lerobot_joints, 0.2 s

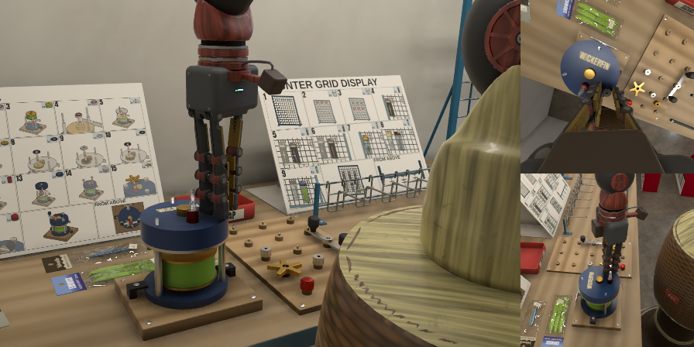R joints 22 -5 37 118 0 29 -8, 382 -138 153, 0 0 -100, -24 -97 0, 22. Torso joints 269. Camera 84 472 385, 36 -89 -28, -93 -38 2
{"j1.pos": 21.7, "j2.pos": -5.2, "j3.pos": 37.2, "j4.pos": 118.3, "j5.pos": 0.2, "j6.pos": 29.4, "j7.pos": -8.1, "grip.pos": 17, "t1.pos": 268.7}

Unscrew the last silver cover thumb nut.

{"j1.pos": 21.6, "j2.pos": -5.3, "j3.pos": 37.1, "j4.pos": 118.4, "j5.pos": 0.0, "j6.pos": 29.5, "j7.pos": 22.1, "grip.pos": 17, "t1.pos": 268.7}
